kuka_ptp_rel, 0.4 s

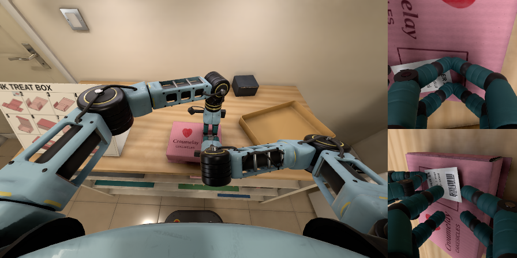R joints 56 29 -87 138 21 -111 -82, 367 -60 88, 61 -5 -79, -78 7 -62, 19, tips 19 -17 131, 19 18 131, -19 18 131, -19 -17 131. L joints 84 -2 -95 65 -86 87 62, 454 -68 70, -14 1 -99, 99 -8 -14, 0, tips 18 3 130, 19 -6 130, -19 -4 130, -19 6 129. Torso joints 726. Base. Head 0 54. Camera 124 -1 556, 58 0 -81, 0 -100 0

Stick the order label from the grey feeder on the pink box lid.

R: PTP_REL {A1 -0.06, A2 -0.03, A3 -0.17, A4 0.27, A5 -0.21, A6 -0.24, A7 0.19}
R: GRIP(18.4)
L: PTP_REL {A1 1.79, A2 -2.52, A3 1.82, A4 -6.41, A5 2.43, A6 3.67, A7 -3.83}
